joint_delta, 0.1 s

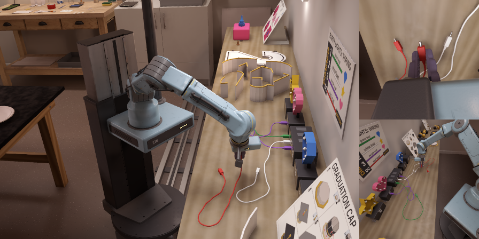R joints 28 57 45 86 -45 75 -143, 601 19 85, -24 25 -94, 64 77 4, 13. Torso joints 493. Base. Camera 1307 -903 888, -65 59 -48, 70 72 -7

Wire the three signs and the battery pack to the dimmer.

R512502499474565419638487 B500500500
